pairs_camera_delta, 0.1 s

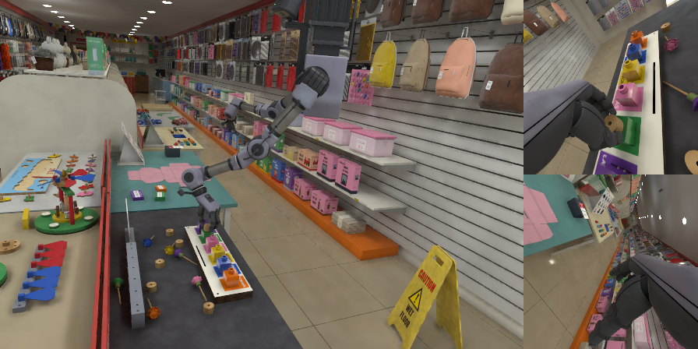R -195 -300 2412, 34 70 63, -49 -44 75, 96, tips 15 -12 123, 26 105 124, 5 106 125, -16 106 122, -40 102 103. L -232 221 1488, -8 95 29, -86 -21 46, 29, tips 15 -24 124, 22 -68 125, 5 -68 126, -11 -40 66, -27 -38 59. Base. Camera 745, 8 -96 -28

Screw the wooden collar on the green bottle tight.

R: position x=+0 y=+0 z=+0 | L: position x=+0 y=+1 z=+0 rotation rx=-0.8 ry=+9.8 rz=+2.9 grip=-17 thumb thumb_x=+1 thumb_y=-11 thumb_z=-3 index index_x=+0 index_y=+2 index_z=-1 middle middle_x=+0 middle_y=+3 middle_z=-2 ring ring_x=+0 ring_y=+0 ring_z=+0 little little_x=+0 little_y=+0 little_z=+0
